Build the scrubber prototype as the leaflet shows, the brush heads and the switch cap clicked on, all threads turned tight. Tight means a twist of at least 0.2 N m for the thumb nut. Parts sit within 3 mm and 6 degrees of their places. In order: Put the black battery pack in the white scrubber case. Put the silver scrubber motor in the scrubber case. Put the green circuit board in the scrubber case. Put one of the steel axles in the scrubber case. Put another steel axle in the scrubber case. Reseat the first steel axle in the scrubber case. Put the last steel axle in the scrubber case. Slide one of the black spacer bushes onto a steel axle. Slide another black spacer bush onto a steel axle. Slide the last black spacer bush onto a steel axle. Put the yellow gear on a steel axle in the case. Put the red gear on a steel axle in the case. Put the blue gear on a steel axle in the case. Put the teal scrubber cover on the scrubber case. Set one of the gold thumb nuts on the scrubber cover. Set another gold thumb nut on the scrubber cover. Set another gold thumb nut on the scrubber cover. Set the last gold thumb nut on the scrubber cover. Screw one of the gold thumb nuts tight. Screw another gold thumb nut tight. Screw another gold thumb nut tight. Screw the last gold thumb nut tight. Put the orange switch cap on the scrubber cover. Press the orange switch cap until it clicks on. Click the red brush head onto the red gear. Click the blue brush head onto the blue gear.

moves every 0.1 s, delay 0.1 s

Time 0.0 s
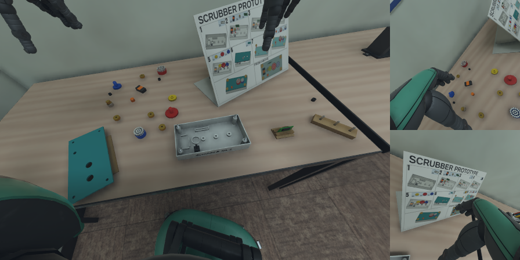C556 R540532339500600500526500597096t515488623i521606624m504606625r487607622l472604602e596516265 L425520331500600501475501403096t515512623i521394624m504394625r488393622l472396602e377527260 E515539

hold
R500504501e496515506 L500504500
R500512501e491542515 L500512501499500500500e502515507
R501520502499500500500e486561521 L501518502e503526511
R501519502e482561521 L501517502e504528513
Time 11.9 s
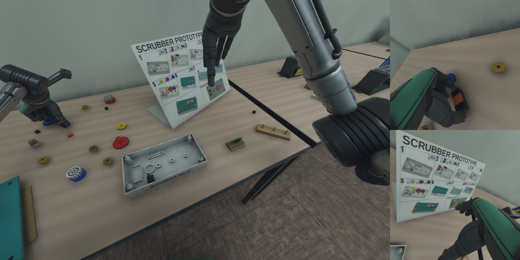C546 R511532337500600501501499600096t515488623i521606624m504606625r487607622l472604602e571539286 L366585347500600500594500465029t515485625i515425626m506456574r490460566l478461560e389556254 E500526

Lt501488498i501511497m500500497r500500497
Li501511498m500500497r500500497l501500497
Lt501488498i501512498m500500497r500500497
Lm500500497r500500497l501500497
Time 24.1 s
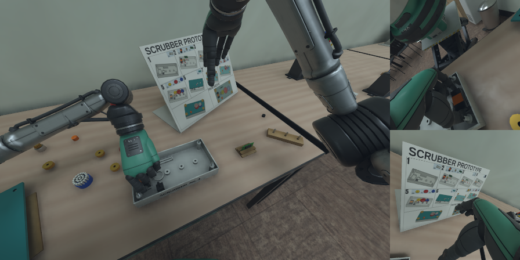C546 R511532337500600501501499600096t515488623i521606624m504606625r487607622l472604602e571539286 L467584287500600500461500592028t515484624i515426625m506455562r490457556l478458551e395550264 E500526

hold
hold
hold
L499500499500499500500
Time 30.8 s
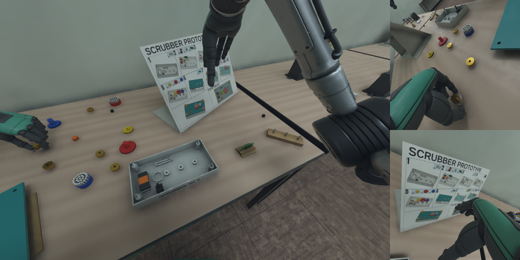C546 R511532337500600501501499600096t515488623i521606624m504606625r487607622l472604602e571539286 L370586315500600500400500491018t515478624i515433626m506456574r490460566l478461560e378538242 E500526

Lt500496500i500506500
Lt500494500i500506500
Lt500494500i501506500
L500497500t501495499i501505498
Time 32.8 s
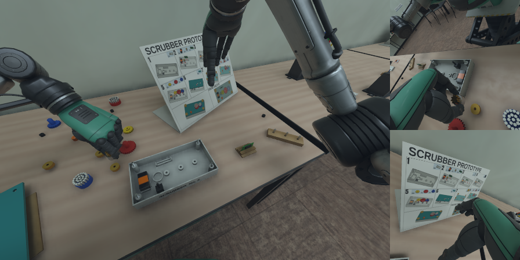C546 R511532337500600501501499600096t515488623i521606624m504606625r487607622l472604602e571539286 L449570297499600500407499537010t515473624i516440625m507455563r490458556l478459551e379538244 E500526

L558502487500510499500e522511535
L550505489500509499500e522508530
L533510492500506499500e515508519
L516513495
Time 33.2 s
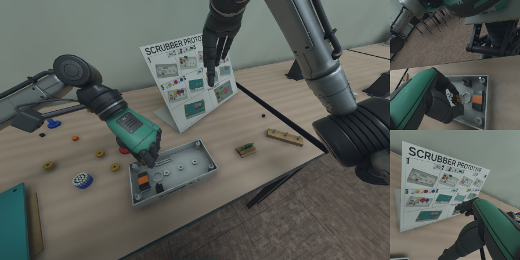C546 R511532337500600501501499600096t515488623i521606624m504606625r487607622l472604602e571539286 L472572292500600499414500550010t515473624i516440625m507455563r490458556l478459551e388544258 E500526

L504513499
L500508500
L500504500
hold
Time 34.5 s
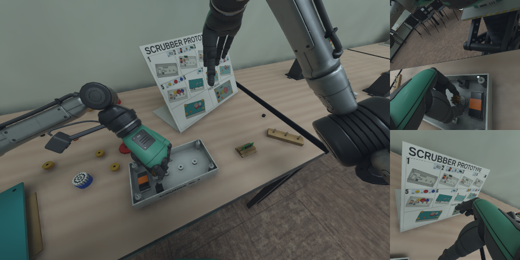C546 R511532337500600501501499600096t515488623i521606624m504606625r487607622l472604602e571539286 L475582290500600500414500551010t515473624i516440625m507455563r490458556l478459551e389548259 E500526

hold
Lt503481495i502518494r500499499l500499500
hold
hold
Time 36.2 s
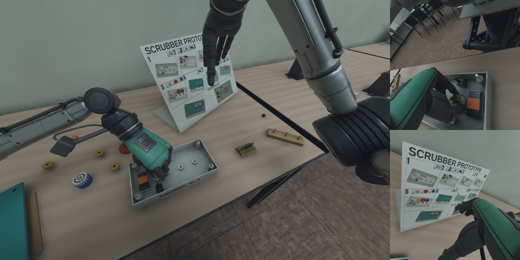C546 R511532337500600501501499600096t515488623i521606624m504606625r487607622l472604602e571539286 L475584290500600500414501551010t516472624i515440626m507455563r490457556l478458551e389548258 E500526

Lt501482495i503519493
hold
Lt501486496i503514495
Lt501495499i501505499
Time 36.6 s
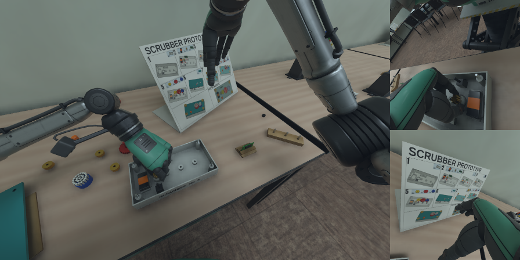C546 R511532337500600501501499600096t515488623i521606624m504606625r487607622l472604602e571539286 L475585290500600500414501551010t516472624i515440626m507455563r490457556l478458551e389548258 E500526

L499499500500500499500t500501500i500499500
Lt500501500i499499500
L500497500499500499500t500502500i499499500
L500485500499500499500t500502500i499498500
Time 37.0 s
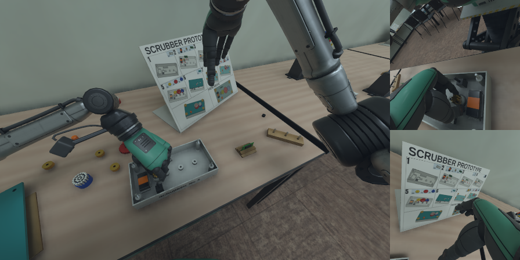C546 R511532337500600501501499600096t515488623i521606624m504606625r487607622l472604602e571539286 L475584290501600500414501551013t516474625i515438626m507455563r490457556l478458551e389548258 E500526

L500473500499500498500t500505499i499493499m500500502r500501501l500501501
L500472500t500503500i500493499m500499504r500501502l500500503
L500478500499500499500t499500500i500496499m500501505r500502506l500501504
L500485500499501499500t499497500m500502507r500501504l501502506
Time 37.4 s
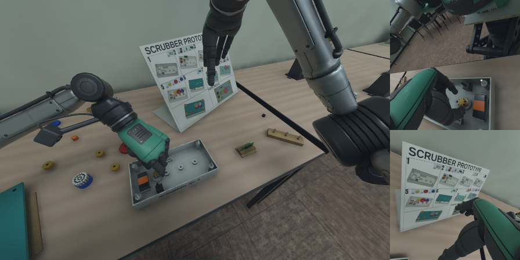C546 R511532337500600501501499600096t515488623i521606624m504606625r487607622l472604602e571539286 L475576290503600498414504551020t516478624i515432625m507455565r490458557l478459552e389547259 E500526

L500491500499500498500r500502504l501502503
L500496500499500498500m500501504r500500505l501500502
L499498500499500499500l500500502
Lm499500502r500500502
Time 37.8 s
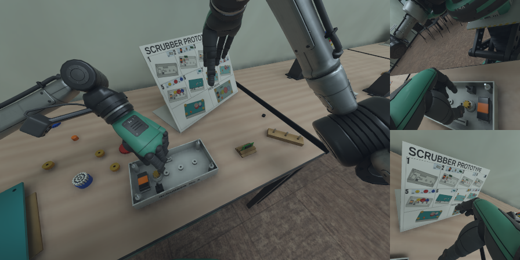C546 R511532337500600501501499600096t515488623i521606624m504606625r487607622l472604602e571539286 L475572290506600497414506551016t515475624i515431625m507457572r490460563l478460557e389546259 E500526

Lr500500501
Ll501501501
hold
Le499495499
Le496486499
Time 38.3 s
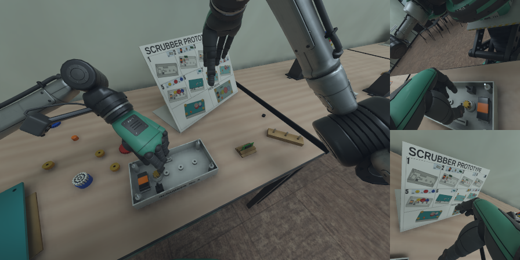C546 R511532337500600501501499600096t515488623i521606624m504606625r487607622l472604602e571539286 L475572290506600496414507551016t515475624i515431625m506457574r490460566l479461560e389546259 E500526

Le495479499
Le495477499
Le496476499
Le496477499
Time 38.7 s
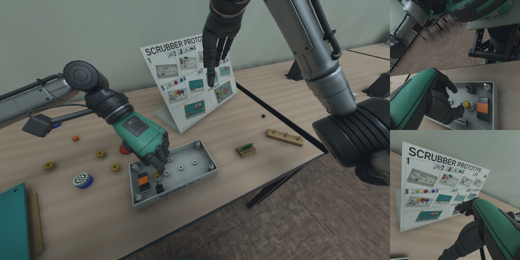C546 R511533337500600501501499600096t515488623i521606624m504606625r487607622l472604602e571539286 L475572290506600496414507551016t515475624i515431625m506457574r490460566l479461560e388539259 E500526

Le497478499
Le499479499
Le499478498
Le500477498
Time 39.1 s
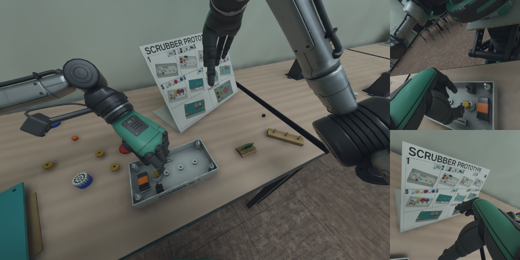C546 R511532337500600501501499600096t515488623i521606624m504606625r487607622l472604602e571539286 L475572290506600496414507551016t515475624i515431625m506457574r490460566l479461560e386529259 E500526

Le501480499
hold
L500500500
hold
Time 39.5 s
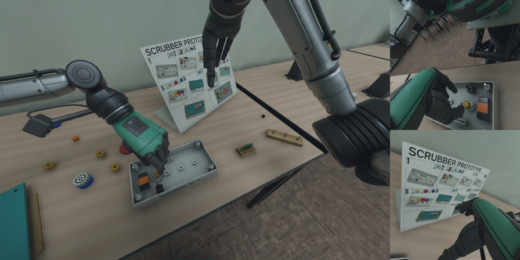C546 R511533337500600501501499600096t515488623i521606624m504606625r487607622l472604602e571539286 L475572290506600496414507551016t515475624i515431625m506457574r490460566l479461560e387522258 E500526

hold
R502498500500499500500 L502500500500498500500t500502500i500499500
R515496501500495500500e518495497 L508500502500491500500t500503500i500498500
R530493502500490500500e538489491 L516500505500482500500i500498500e499495498
R547490502500484500500e554484483 L524499508500473500500e500492499
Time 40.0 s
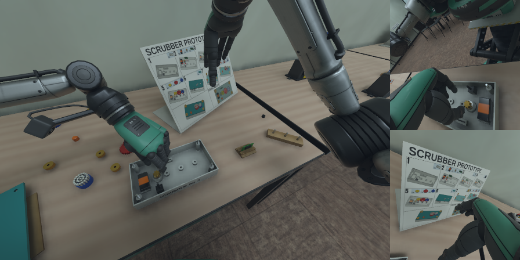C546 R513532338500600501498499600096t515488623i521606624m504606625r487607622l472604602e574538286 L477572291506600497412507547018t515477624i515430625m506457574r490460566l479461560e387522258 E500526

R557487502500481500500e555488477 L530499509500468500500e502489500
R561487503500479500500e546497476 L532500510500465500500
R560486504500479500500e535500478 L531500510501464500500
R557488504499480500500 L530500510501465500500
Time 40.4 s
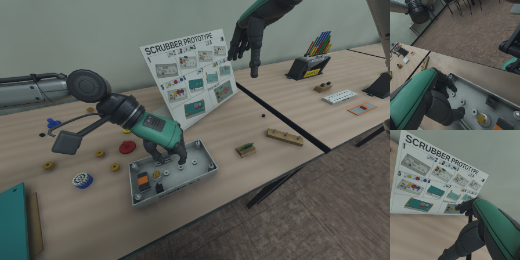C546 R534527339500600501472499596096t515488623i521606624m504606625r487607622l472604602e595534277 L488572295506600499400506505020t515478624i515428625m506457574r490460566l479461560e388517259 E500526

R553488503500482500500 L529499509501466500500
R543491503500485500500 L528500509500468500500e527474517
R531493502500489500500 L528500509500469500500e529484521
R519496501500493500500 L529500509501468500500e533490525
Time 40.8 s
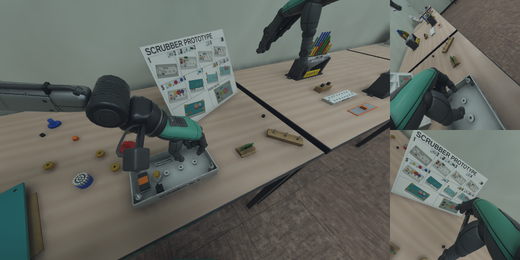C546 R556522340499600500448499585096t515488623i521606624m504606625r487607622l472604602e604534271 L500572299506600502409506458020t515478624i515428625m506457574r490460566l479461560e396506264 E500526

L530499511501465500500
R502499500 L532498511502464500500
R500500500 L533499511502464500500e559489526
L533499512501464500500e564489521
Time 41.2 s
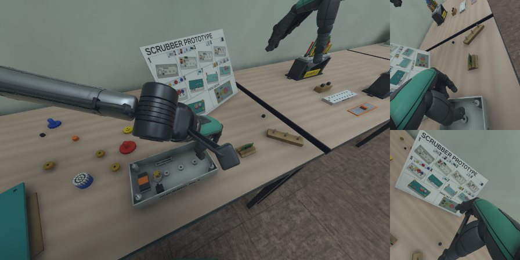C546 R561521340499600500443499582096t515488623i521606624m504606625r487607622l472604602e605533270 L513572303504600505439506421020t515478624i515428625m506457574r490460566l479461560e413502275 E500526

L532499512501464501500
L532500511501464501500
L533500510501464500500e568503506
L532500510501465500500e563513504
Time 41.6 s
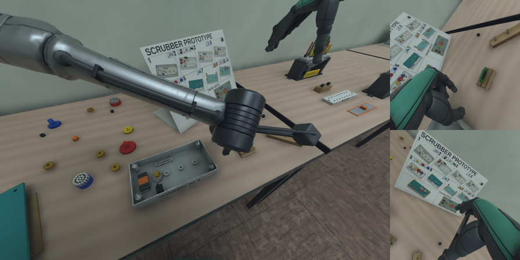C546 R561522341500600500443499582096t515488623i521606624m504606625r487607622l472604602e605533270 L526572308501600507487507401020t515478624i515428625m506457574r490460566l479461560e440500283 E500526

L530501509501468500500e554530505
L523506507500475500500e543538505
L514512505500483500500e528533503
L507513503501491500500e515525502
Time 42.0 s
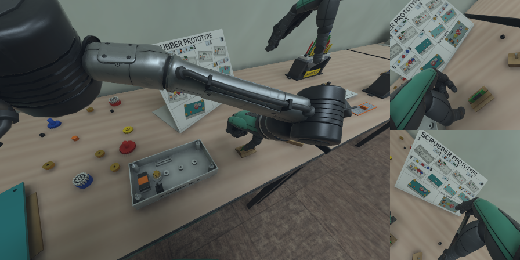C546 R561522340500600500443499582096t515488623i521606624m504606625r487607622l472604602e605533270 L538573312498600506532507405020t515478624i515428625m506457574r490460566l479461560e463510284 E500526

L503510500e506517502
L501506500500499500500e501512502
L500502500500500500500e499509502
L500501500e500506501
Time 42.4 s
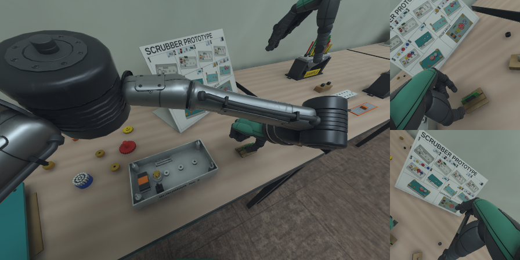C546 R561521340499600500443499582096t515488623i521606624m504606625r487607622l472604602e605533270 L540577312497600506540507409020t515478624i515428625m506457574r490460566l479461560e467518285 E500526

Le499502500
hold
hold
hold
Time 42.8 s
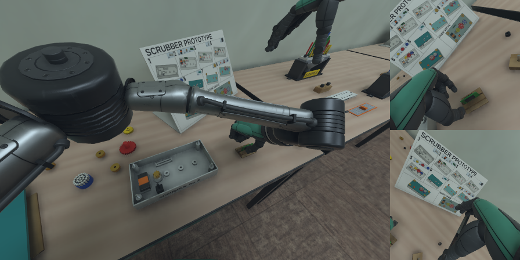C546 R561522341499600500443499582096t515488623i521606624m504606625r487607622l472604602e605533270 L540578313497600506540507409020t515478624i515428625m506457574r490460566l479461560e467520285 E500526

hold
L501503499t501497500i500502500
L503506499t501495500i500504500e503510501
L503507499t500495500e503514501
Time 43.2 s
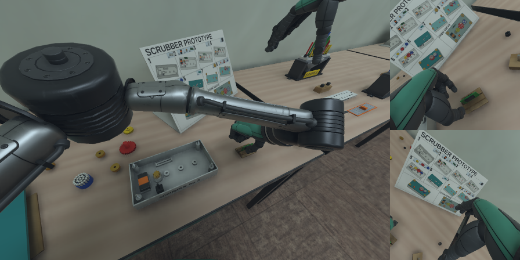C546 R561522341499600500443499582096t515488623i521606624m504606625r487607622l472604602e605533270 L540579313497600506540507409020t515478624i515429625m506457574r490460566l479461560e467520285 E500526

L501506500500499500500t500496500i500504500e501513501
L500503500t500496500i500504500
L500502499i500504500
Lt500496500i500504500
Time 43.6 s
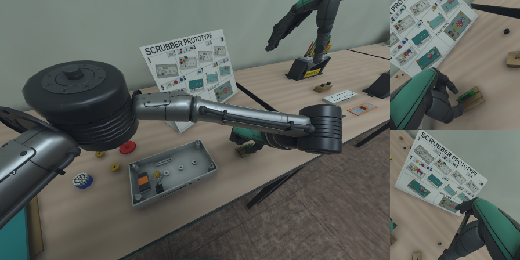C546 R561521341499600500443499582096t515488623i521606624m504606625r487607622l472604602e605533270 L541581312497600506541507409012t515472624i516433625m506457574r490460566l479461560e468525285 E500526

Li500505500
Lt500497500i500505500
Lt499496500i500505500
Li500505500
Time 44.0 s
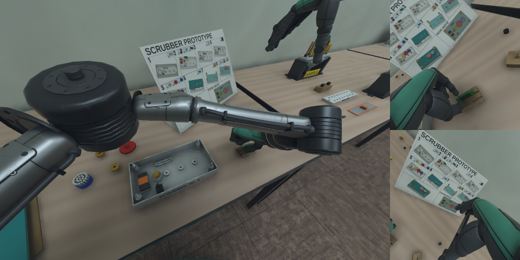C546 R561521341499600500443499582096t515488623i521606624m504606625r487607622l472604602e605533270 L541581312497600506541507409005t516468624i516439626m506457574r490460566l479461560e468525285 E500526

Lt500496500i501505500
Lt500496500i500505500
Lt500496500i500505500
L499497500500501500500t500496500i500505500
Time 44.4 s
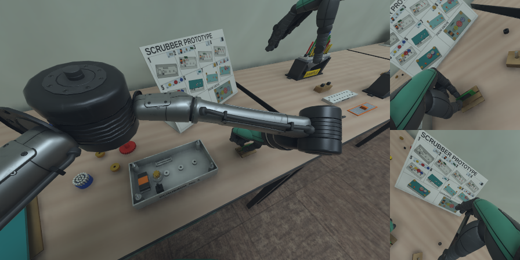C546 R561521341499600500443499582096t515488623i521606624m504606625r487607622l472604602e605533270 L541581312497600506541507409000t515463624i516445626m506457574r490460566l479461560e468525285 E500526

L498484499500503500500t500496500
L495470499500508500500t500497499i501505499
L487468498500519500500t500494497i501508497m501500498r500499498l500500498
L480475497500529500500m501500497r500500497l501500497
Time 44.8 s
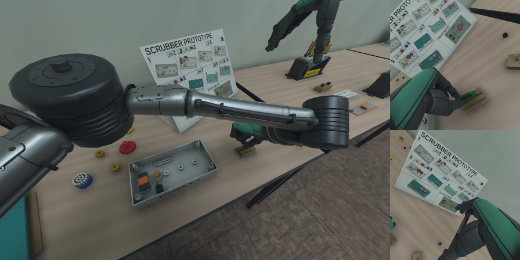C546 R561522341499600500443499582096t515488623i521606624m504606625r487607622l472604602e605533270 L540575312498600507535507407000t515461625i516447626m506457574r490460566l479461560e465522286 E500526

L476485497499534500500t501491497i501507498m500500497r500500497e444488504
L476492496499535500500m500500497r500500497l501500497
L476497496499535500500m500500497r500500497
L476499496500535499500m500500497r500500497l500500498
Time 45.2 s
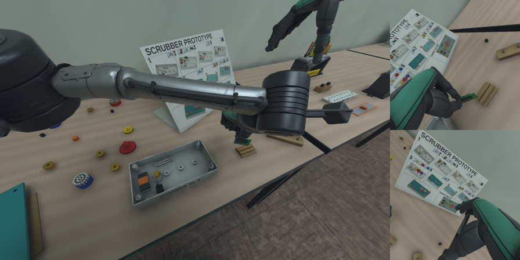C546 R561522341499600500443499582096t515488623i521606624m504606625r487607622l472604602e605533270 L531568311500600507490507401000t515462624i517450625m506457570r490460562l479461556e443517288 E500526

L476500497500535499500m500500497r500500497l500499498e444507488
L477500497499535499500e447507484
L477499497499534500500m500499498r500499498l500499499
L477499497499534500500
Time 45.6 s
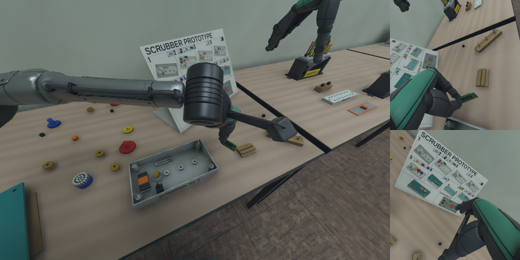C546 R561521340499600500443499582096t515488623i521606624m504606625r487607622l472604602e605533270 L522567310504600506443507418000t515461624i517449626m506457567r490460559l479460554e419520283 E500526

L476500497500535499500
L476500498500535499500t502491498m500499499r499499499l500499499
L477499498499535499500
L477499498499536500500
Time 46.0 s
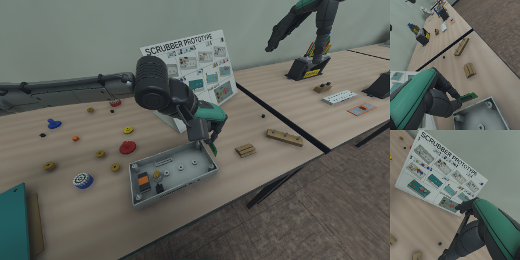C546 R561522341499600500443499582096t515488623i521606624m504606625r487607622l472604602e605533270 L512567308506600504411507455000t515461624i517449626m506456565r490459558l479459553e404525276 E500526

L477500497500536500500
L477500497500535500500e498511499
L477500497499535500500e503509503
L477499497499536500500e508508506
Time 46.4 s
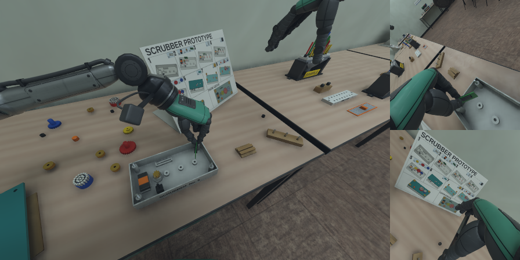C546 R561522341499600500443499582096t515488623i521606624m504606625r487607622l472604602e605533270 L502567307507600500400507504000t515461625i517449626m506455565r490458557l478459552e400531273 E500526

L477500497499536500500e511507508
L477499497500536501500e514504509
L477500497500536501500e515503510
L478500497500536501500e516500510
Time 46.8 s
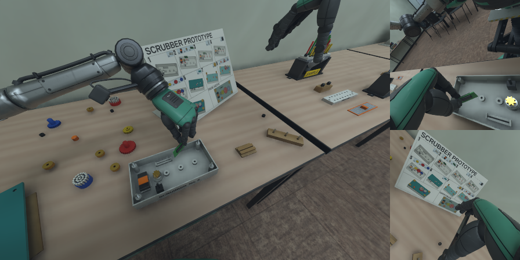C546 R561521340499600500443499582096t515488623i521606624m504606625r487607622l472604602e605533270 L492567306507600497415508552000t515461625i517449626m506455565r490458557l478459552e403534275 E500526

L479504496499534501500e515501510
L481506497499530501500
L486511498500522502500
L491513499500513502500
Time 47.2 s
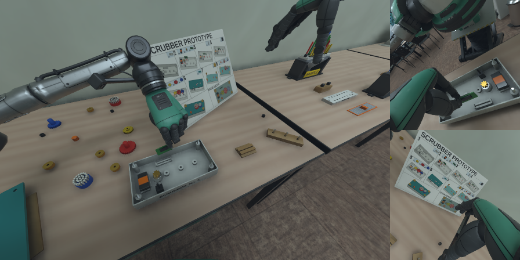C546 R561522341499600500443499582096t515488623i521606624m504606625r487607622l472604602e605533270 L483568305505600494449508585000t515461625i517449626m506455565r490458557l478459552e409534279 E500526

L496512499500506501500t502493498i501506498r500499500
L499508499500502501500t502494498i501505498m500501501r500500501l500500501
L500504499500501501500m500501502r500500502
Lt501494498m500501502l501501502
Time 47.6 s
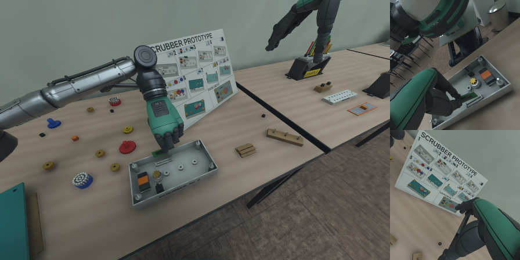C546 R561521340499600500443499582096t515488623i521606624m504606625r487607622l472604602e605533270 L481573305503600494459507591000t515461625i517448626m506455565r490458558l478459552e410536279 E500526

Lm500500502r500500502
hold
hold
L501504500500495501500
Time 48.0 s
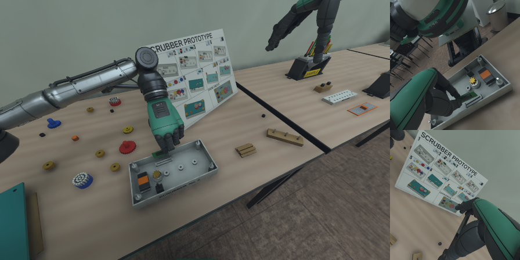C546 R561521340499600500443499582096t515488623i521606624m504606625r487607622l472604602e605533270 L481573304503600494460507591000t515460624i517447626m506456567r490458560l479460554e410536279 E500526

L502509500499491501500
L502511500499493501500
L501510500499497501500
L501507500499499501500
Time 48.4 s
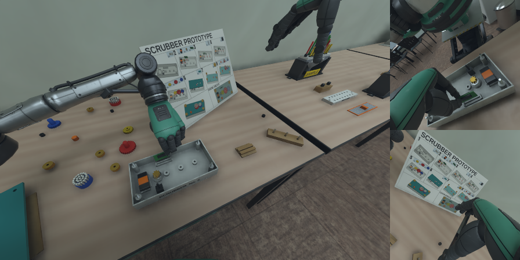C546 R561521340499600500443499582096t515488623i521606624m504606625r487607622l472604602e605533270 L481577305502600493452507587000t515460624i517447626m506456568r490458560l479460554e409538279 E500526

L500505499498499501500
L500502499498500502500
L500501500
hold
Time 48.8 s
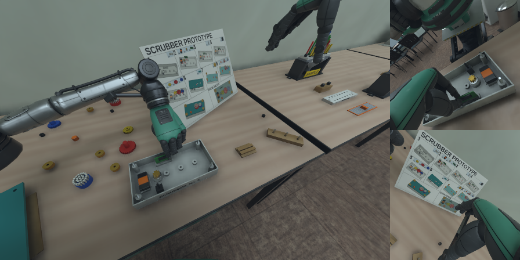C546 R561521340499600500443499582096t515488623i521606624m504606625r487607622l472604602e605533270 L481579304500600490451509587000t515460624i517447626m506456568r490458560l479460554e410539279 E500526

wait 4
L500500499
L500501499
L500502500
L500503500
